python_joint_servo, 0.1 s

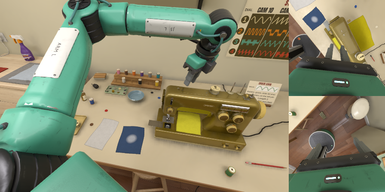R joints 140 84 -124 126 -76 100 -137, 403 -415 318, 0 0 -100, 0 -100 0, 110. L joints 118 32 -105 98 -78 96 -45, 594 173 370, 10 23 -97, 95 -30 2, 24. Torso joints 610. Base. Head 36 39. Camera 124 49 662, 63 46 -63, 59 -81 0
right.servo_j([2.445, 1.458, -2.160, 2.208, -1.331, 1.742, -2.400])
right.gripper.move(0.110)
left.servo_j([2.066, 0.557, -1.837, 1.707, -1.355, 1.683, -0.794])
left.gripper.move(0.024)
torso.move(0.610)
base.move(0.000, 0.000, 0.000)
head.move(0.630, 0.681)

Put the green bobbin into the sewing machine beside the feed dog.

right.servo_j([2.446, 1.457, -2.160, 2.207, -1.330, 1.743, -2.400])
left.servo_j([2.080, 0.653, -1.907, 1.752, -1.432, 1.672, -0.579])
